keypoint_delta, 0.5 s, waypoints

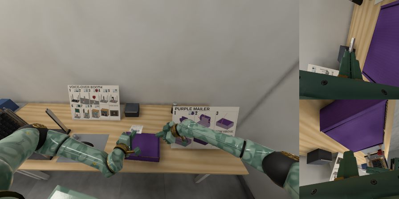R 51 577 334, -67 71 22, -32 -1 -95, 0. L -91 550 331, 30 36 88, -2 93 -37, 0. Base. Camera 732, 0 66 76, 100 0 0

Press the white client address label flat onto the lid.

R500500500503501505500501496 L528493422504496500504505497 B500500500
